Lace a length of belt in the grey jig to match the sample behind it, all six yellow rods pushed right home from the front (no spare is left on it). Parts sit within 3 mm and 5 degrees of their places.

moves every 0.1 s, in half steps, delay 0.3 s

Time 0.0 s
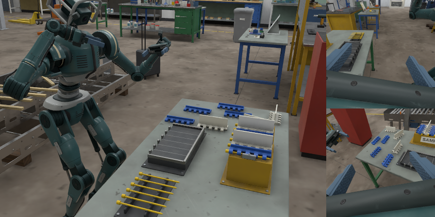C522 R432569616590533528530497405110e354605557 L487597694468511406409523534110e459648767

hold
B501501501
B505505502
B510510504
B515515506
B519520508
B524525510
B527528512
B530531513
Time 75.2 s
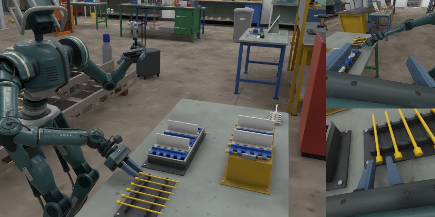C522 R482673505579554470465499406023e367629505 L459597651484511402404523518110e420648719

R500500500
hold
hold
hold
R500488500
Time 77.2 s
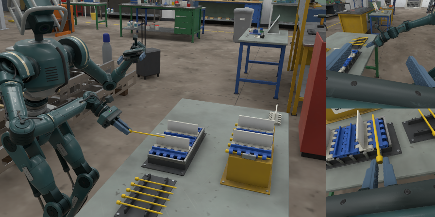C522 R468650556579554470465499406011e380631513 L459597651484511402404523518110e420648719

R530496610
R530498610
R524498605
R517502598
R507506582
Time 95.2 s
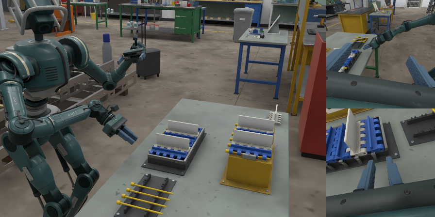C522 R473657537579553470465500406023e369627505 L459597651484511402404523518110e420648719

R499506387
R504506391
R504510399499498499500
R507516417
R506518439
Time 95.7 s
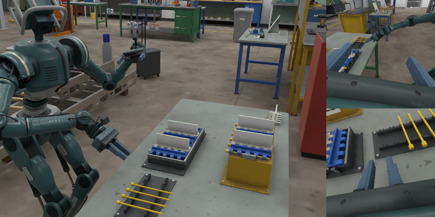C522 R470658507579553470465499406023e356619498 L459597651484511402404523518110e420648719

R506518463
R506516481
R505510494
R501504499
hold
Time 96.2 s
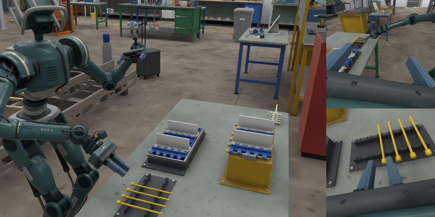C522 R471662490580553471466499406023e354618497 L459597651484511402404523518110e420648719

hold
R503506500
R507516498
R512528495500502503500
R515536495
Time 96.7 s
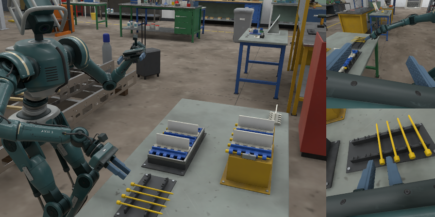C522 R472663489580553470466499406023e355618497 L459597651484511402404523518110e420648719

R515534495
R510528495
R507518498
R504512498
hold
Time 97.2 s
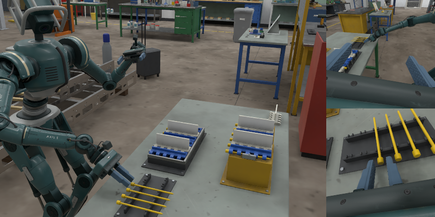C522 R475671488579554470465499406023e359622500 L459597651484511402404523518110e420648719

hold
R500500500500500500477
hold
hold
hold
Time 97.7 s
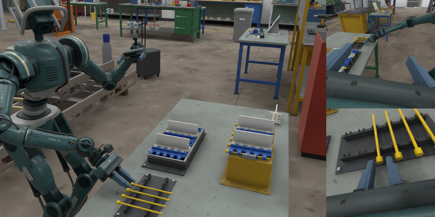C522 R476673488579554470465499406018e360623500 L459597651484511402404523518110e420648719

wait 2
R500488500
R499474501
R496456510
R491446525
R484444550
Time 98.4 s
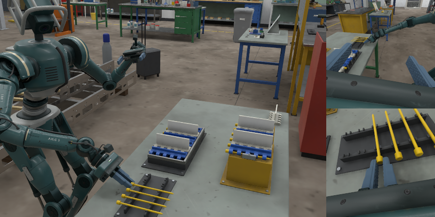C522 R476671488579554470465499406011e360622499 L459597651484511402404523518110e420648719

R476452578
R470464594
R467476600
R468486602
R468490605
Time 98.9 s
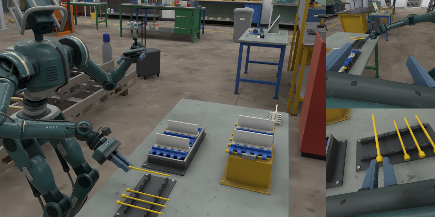C522 R472658501579554470465499406011e356618498 L459597651484511402404523518110e420648719

R468496605
R468498605
R468500605
R469502607
R472504606
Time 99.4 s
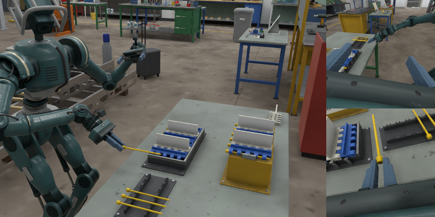C522 R463655529579554470465499406011e361624501 L459597651484511402404523518110e420648719

R475506606
R478510606
R480518606
R490526601
R500534594
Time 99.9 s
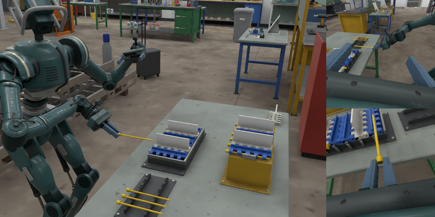C522 R455656560579554470465499406011e374635512 L459597651484511402404523518110e420648719

R509540580e541530566
R515540567e533522556
R520534547
R522526530
R529516513
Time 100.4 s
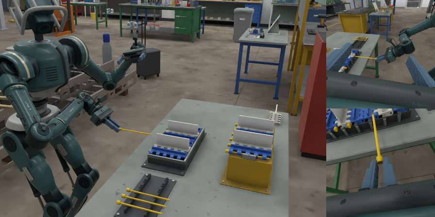C522 R455664582579553469465498407011e387645530 L459597651484511402404523518110e420648719

R535508499
R535502491
R529500491
R522500493
R517500493
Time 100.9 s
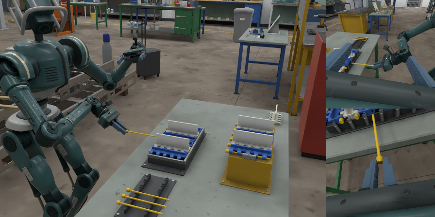C522 R463669587579554469465498406011e390645535 L459597651484511402404523518110e420648719

hold
hold
R500500500
hold
R503500500
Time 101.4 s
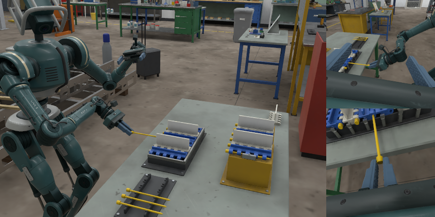C522 R467669585579554470465499406011e391644534 L459597651484511402404523518110e420648719

R510500498
R519500493
R539500486
R557498481
R568498478
R571500475
R571500475501502499500
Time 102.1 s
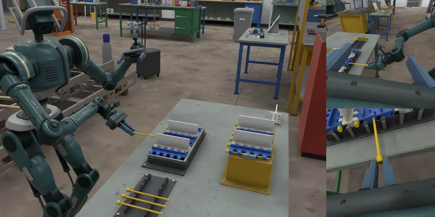C522 R473669583579554470465498406011e393642535 L459597651484511402404523518110e420648719

R567500476
R560500478
R551500482
R540498485
R529500488
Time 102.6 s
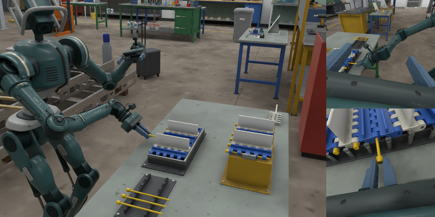C522 R492669576578554469464499407011e398638538 L459597651484511402404523518110e420648719

R519500493
R512500495
hold
hold
R504498498
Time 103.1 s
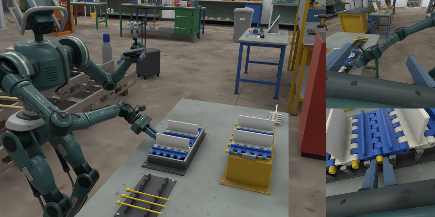C522 R500669573579554469464499407011e401636540 L459597651484511402404523518110e420648719

hold
R504498498500500500510
R504498498500500500506
hold
R500498500
R500496500
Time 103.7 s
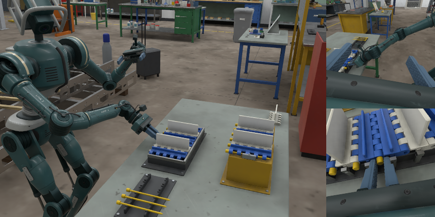C522 R501669573578554469464499407017e401635540 L459597651484511402404523518110e420648719

R496488502
R492480500
R486470495
R478466483500500500506
R461470460500500500500
R447476436
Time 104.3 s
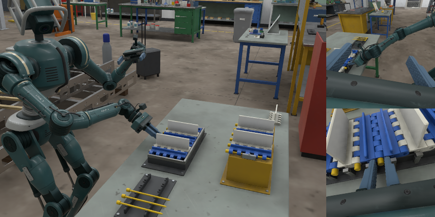C522 R499666573578554469464499407017e401634538 L459597651484511402404523518110e420648719

R436482421
R431488415
R433492410
R435494407500498500500
R441496404
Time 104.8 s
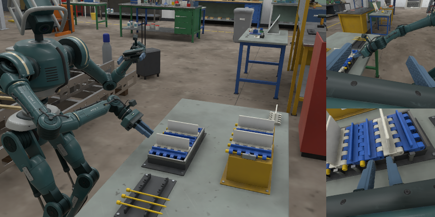C522 R487659559579554469464499407023e388632520 L459597651484511402404523518110e420648719

R448498400
R459498396
R470498393
R478500389499500499500
R487502389
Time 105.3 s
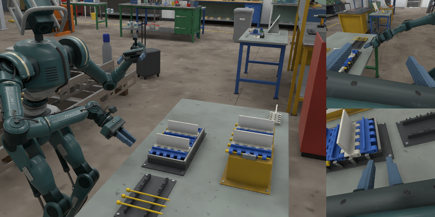C522 R471657533579554470465499406023e365626503 L459597651484511402404523518110e420648719

R495504388
R502504389
R504508394
R505512405500498500500
R505514422
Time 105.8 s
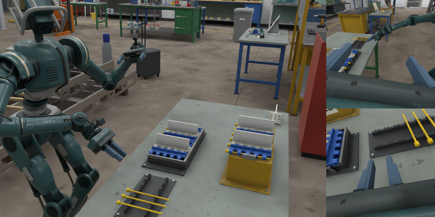C522 R466658504579553470465499406023e351617496 L459597651484511402404523518110e420648719

R508518440
R508518464
R508516483
hold
hold
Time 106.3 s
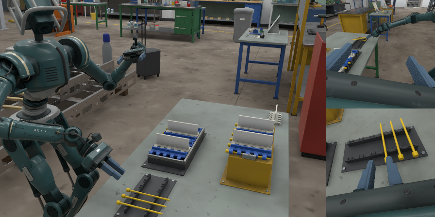C522 R468661482579553471466499406023e351615496 L459597651484511402404523518110e420648719

hold
R503508500
R507518498500502500500
R512530495
R515536495
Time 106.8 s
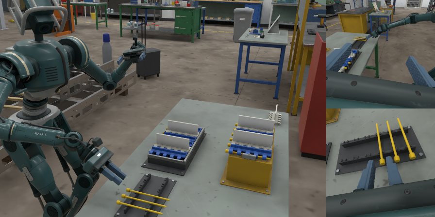C522 R469663481579553471466499406023e352616496 L459597651484511402404523518110e420648719

R515534495
R511528497
R505518497
R504512498
hold
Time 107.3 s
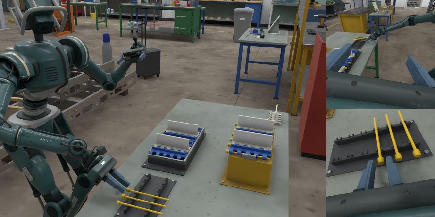C522 R472672480579553470465499406023e356621498 L459597651484511402404523518110e420648719

hold
hold
R500500500500500500477
hold
hold
hold
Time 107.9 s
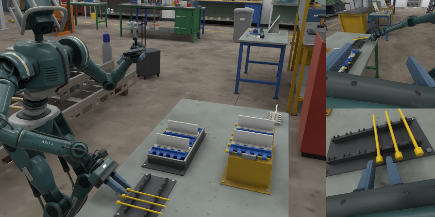C522 R473673480579553470465499406023e357621499 L459597651484511402404523518110e420648719

hold
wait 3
R500488500
R499476504
R494468516
R486468533
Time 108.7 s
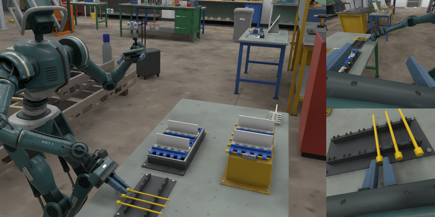C522 R473673480579553470465499406011e357621498 L459597651484511402404523518110e420648719

R479472562
R471480584
R467488600
R465492605
R465494608
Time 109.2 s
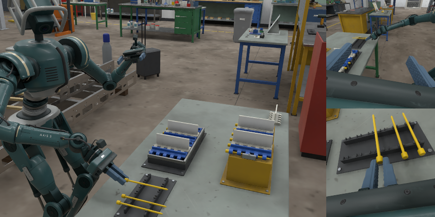C522 R469665490579553470465499406011e352619497 L459597651484511402404523518110e420648719

R464498607
R464500607
R465500608
R468500608
R469502609
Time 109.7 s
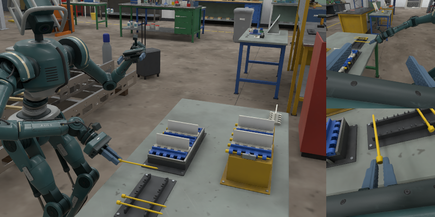C522 R460663518579553470465499406011e351624499 L459597651484511402404523518110e420648719

R472504609
R474506611
R481508609
R489512605
R503518596
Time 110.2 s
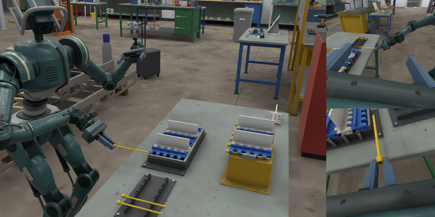C522 R452664547579553470465499406011e361637507 L459597651484511402404523518110e420648719

R513520581e553534564
R519518560e542520549
R523512540
R531508517
R537504501
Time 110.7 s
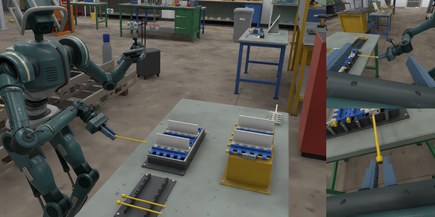C522 R452668572579553470465499406011e375648523 L459597651484511402404523518110e420648719

R536502492
R529500491
R524498492
R517498493
R508500497
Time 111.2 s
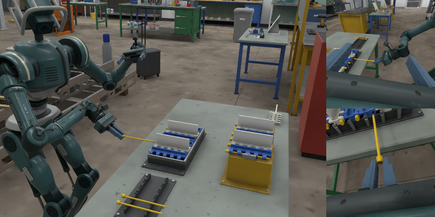C522 R460669575579553470465499406011e379647526 L459597651484511402404523518110e420648719

hold
hold
hold
R508500497
R522500493
R542500486
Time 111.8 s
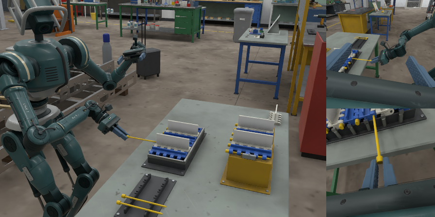C522 R463669574579553470465499406011e380646526 L459597651484511402404523518110e420648719

R556500480
R567500476
R571500475
R571500475
R568498475
